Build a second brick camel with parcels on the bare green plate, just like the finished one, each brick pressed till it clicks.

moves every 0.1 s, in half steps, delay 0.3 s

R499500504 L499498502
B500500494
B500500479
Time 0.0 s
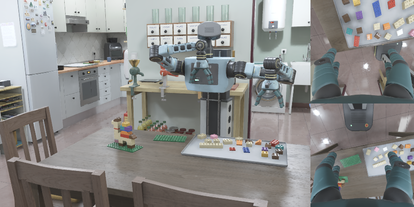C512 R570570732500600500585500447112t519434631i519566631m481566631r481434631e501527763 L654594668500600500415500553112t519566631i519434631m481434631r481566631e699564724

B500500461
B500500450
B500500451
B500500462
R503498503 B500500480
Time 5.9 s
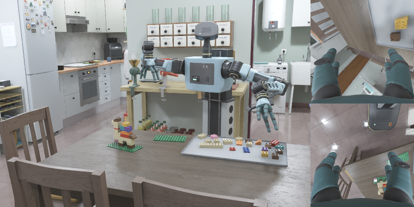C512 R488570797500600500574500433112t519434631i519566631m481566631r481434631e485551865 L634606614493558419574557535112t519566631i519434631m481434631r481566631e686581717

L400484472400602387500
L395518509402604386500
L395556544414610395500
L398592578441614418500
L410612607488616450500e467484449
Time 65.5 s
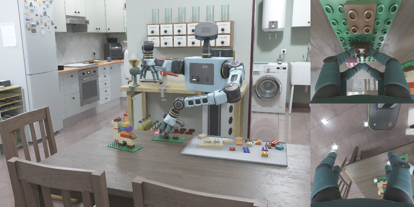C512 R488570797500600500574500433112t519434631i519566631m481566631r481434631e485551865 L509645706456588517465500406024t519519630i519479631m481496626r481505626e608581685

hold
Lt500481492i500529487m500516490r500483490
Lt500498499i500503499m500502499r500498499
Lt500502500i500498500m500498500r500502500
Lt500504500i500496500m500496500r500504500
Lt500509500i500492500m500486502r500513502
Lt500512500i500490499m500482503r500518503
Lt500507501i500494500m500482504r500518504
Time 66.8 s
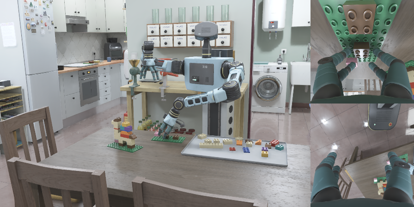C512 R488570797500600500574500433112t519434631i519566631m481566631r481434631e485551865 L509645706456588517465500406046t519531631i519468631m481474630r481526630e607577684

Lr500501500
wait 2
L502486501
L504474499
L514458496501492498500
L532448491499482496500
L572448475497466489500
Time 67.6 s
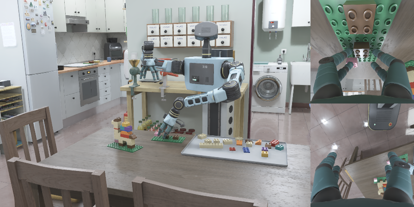C512 R488570797500600500574500433112t519434631i519566631m481566631r481434631e485551865 L509644706456588517465500406044t518530631i519470631m481470631r481530631e607576683

L609454462496452484500
L638466449497444482500e605462477
L650474444499442481500e615462484
L654482444501444482500
L654486444503446482500
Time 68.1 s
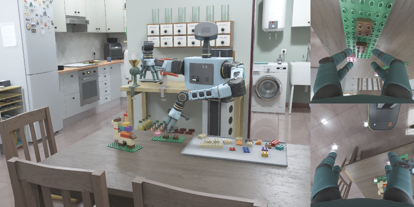C512 R488570797500600500574500433112t519434631i519566631m481566631r481434631e485551865 L522635701459591506485500401044t518530631i519470631m481470631r481530631e620569679

L654492444503448482500
L654494444505448483500
L657496442505448483500
L657498442507448483500
L657500442509448484500
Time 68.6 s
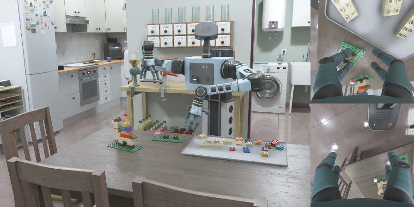C512 R488570797500600500574500433112t519434631i519566631m481566631r481434631e485551865 L551631689469595493522500402044t518530631i519470631m481470631r481530631e642565679

L655502442509448484500
L655504442511448484500
L655506442511446484500
L655510442513444485500
L652514443514442487500e554482556
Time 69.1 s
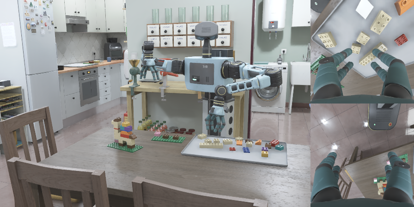C512 R488570797500600500574500433112t519434631i519566631m481566631r481434631e485551865 L587631675485598490560501420044t518530631i519470631m481470631r481530631e671558692

L636516449514446489500e539490543
L611518458513452491500e525496528
L575522472511464493500e511500514
L547526483508474494500
L523524492
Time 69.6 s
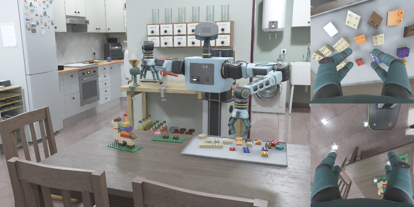C512 R488570797500600500574500433112t519434631i519566631m481566631r481434631e485551865 L618634662497600496587501450044t518530631i519470631m481470631r481530631e683555703

L511518499501494498500
L504510501
L501504502
hold
hold
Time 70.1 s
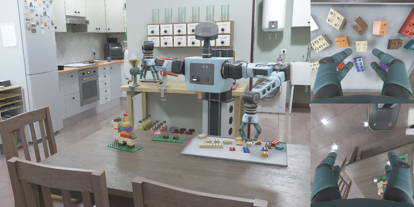C512 R488570797500600500574500433112t519434631i519566631m481566631r481434631e485551864 L626639659500600500593500463044t518530631i519470631m481470631r481530631e683555703

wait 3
L499500502
hold
hold
L499498502
hold
hold
L502514501500498500500
L504528499500496500500
L504538499
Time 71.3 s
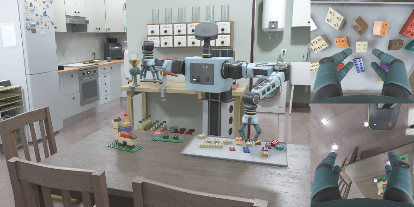C512 R488570797500600500574500433112t519434631i519566631m481566631r481434631e485551864 L626639659500600500593500463044t518530631i519470631m481470631r481530631e682555703

L502538501
L502532501
L501524502
hold
hold
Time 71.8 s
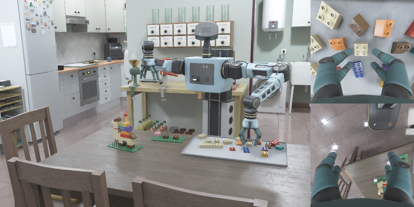C512 R488570797500600500574500433112t519434631i519566631m481566631r481434631e485551864 L627645659500600500594500465044t518530631i519470631m481470631r481530631e681556701

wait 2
Lt500488500i500512500m500512500r500488500
hold
Lt500488500i500513500m500512500r500488500
Li500507500m500512500r500488500
Lt500494498i500511496m500508497r500492497
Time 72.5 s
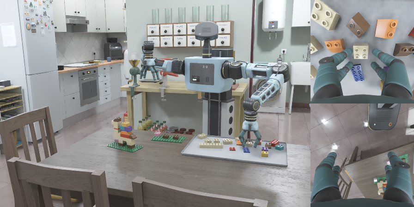C512 R488570797500600500574500433112t519434631i519566631m481566631r481434631e485551864 L627648659500600500594500465035t518525631i519474631m481474631r481525631e680556700

Lt500482492i500529486m500522489r500477488
Lt500472485i500543473m500533477r500467476
Lt500470483i500545470m500531477r500469476
L501492502t501469483i500546469m500527480r500473480
L501480502t501470484r500474481
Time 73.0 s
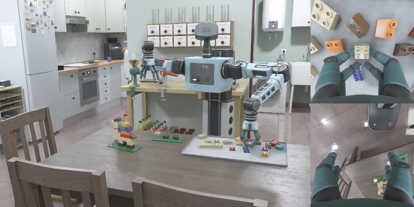C512 R488570797500600500574500433112t519434631i519566631m481566631r481434631e485551864 L627648659500600500594500465025t518520631i519479631m481493627r481506626e680556700

L493462504500504500500
L481444509500514500500t500470485
L450434521500530500500
L413430535500546500500
L379438550500558500500
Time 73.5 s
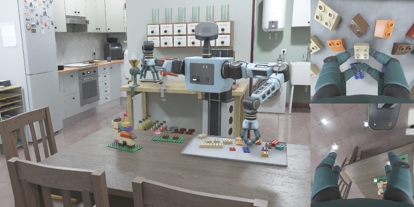C512 R488570797500600500574500433112t519434631i519566631m481566631r481434631e485551864 L626644659500600500593500464024t519519630i519479631m481495626r481504625e681556702

L360450557500562500500
L351466560500562500500
L348478563500562500500e398520422
L348486563500560500500e378518424
L348492563500558500500e370514432
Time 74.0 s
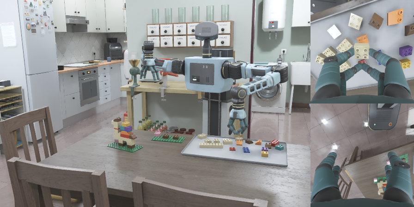C512 R488570797500600500574500433112t519434631i519566631m481566631r481434631e485551864 L604631668500600500574499433024t519519630i519479631m481495626r481504625e672558692

L348496563501558502500e356518445
L346502563501558502500e350516458
L346506563501558502500e343514472
L346510563499558502500
L348514563499560502500
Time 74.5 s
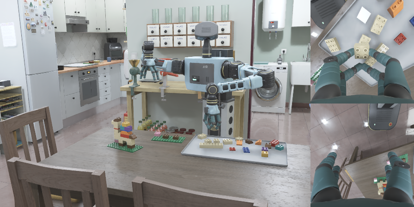C512 R488570797500600500574500433112t519434631i519566631m481566631r481434631e485551865 L575629680501600500542499409024t519519630i519479631m481495626r481504625e650561680

L348520563499564502500
L362524557501562502500
L383526549501558502500
L417530534499546502500
L450534521499530504500
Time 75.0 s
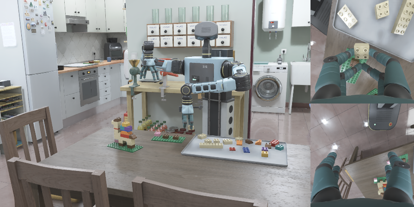C512 R488570797500600500574500433112t519434631i519566631m481566631r481434631e485551865 L538632695501600500493500400024t519519630i519479631m481495626r481504625e609566680

L476534510499516504500
L491528502
L499518498
Li501546469
Li501546468
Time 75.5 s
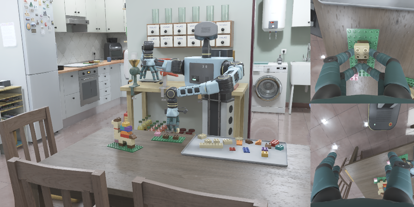C512 R488570797500600500574500433112t519434631i519566631m481566631r481434631e485551865 L523638701501600500467500406024t519519630i519479631m481495626r481504625e597569686

L504500501t499470485i501546468
Li501546468
Li501546468
Li501546469
Li501546469
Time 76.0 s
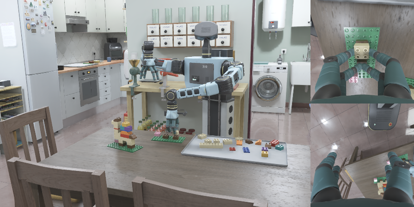C512 R488570797500600500574500433112t519434631i519566631m481566631r481434631e485551865 L523640701500600500467500406024t518519630i519479631m481495626r481504625e597570686

Li501546468
L504500499i501546468
Li501546468
Li501546468
Li501546468
Li501546468
Li501546468
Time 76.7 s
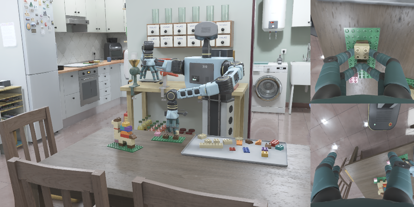C512 R488570797500600500574500433112t519434631i519566631m481566631r481434631e485551865 L523640701500600500467500406024t518519630i519479631m481495626r481504625e597570686

hold
L502504499504498499500
L503508497507496496500
L503510497
hold
L502502501
L499500502
L500500500
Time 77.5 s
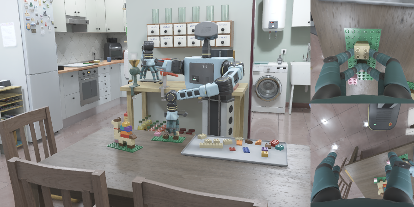C512 R488570797500600500574500433112t519434631i519566631m481566631r481434631e485551865 L524642701502600503468503405024t518519630i519479631m481495626r481504625e597571686

L503500497
L505500497
L506500500t501471486i501547468
L506500502
L503500503
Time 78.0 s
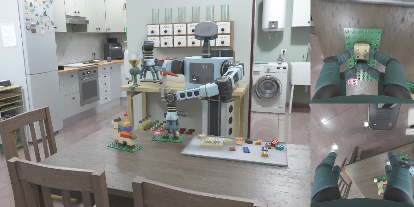C512 R488570797500600500574500433112t519434631i519566631m481566631r481434631e485551865 L523642700502600503468503405024t518519630i519479631m481495626r481504625e597571686

hold
L502502501
L502506501
L502510501
L502514499
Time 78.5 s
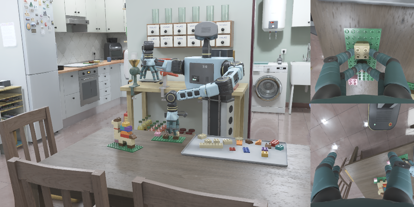C512 R488570797500600500574500433112t519434631i519566631m481566631r481434631e485551865 L524642701502600503468503405024t519519630i519479631m481495626r481504625e597571686

L502518499
L502518499
hold
L502516499
hold
